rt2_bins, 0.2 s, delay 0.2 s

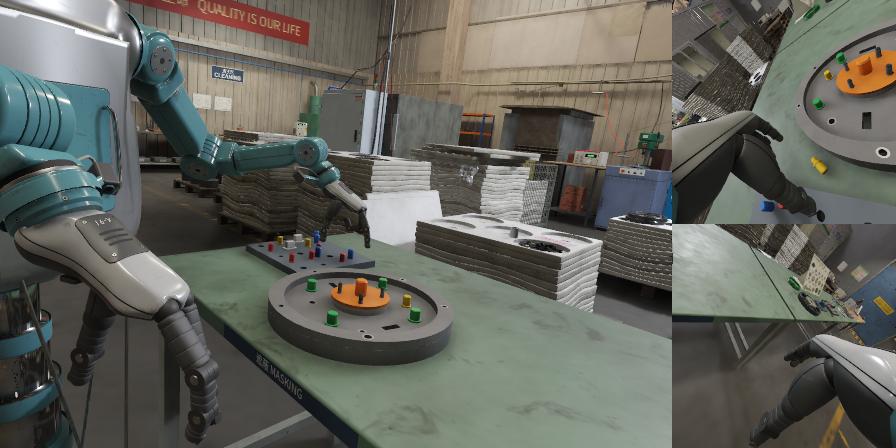R 473 -206 137, 0 0 -100, 100 0 0, 96, tips 15 -12 123, 21 106 124, 4 106 125. L 408 499 94, 0 0 -100, -99 -14 0, 64, tips 15 7 124, 15 -99 125, 7 -44 74. Base. Camera 694 -434 342, -31 93 -21, 94 34 9

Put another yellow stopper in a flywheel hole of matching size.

0 128 128 128 128 128 128 0 128 128 128 128 128 128 128 128 128 129 127 111 128 128 139 156 128 123 128 128 134 128 128 128 128 128 128 128
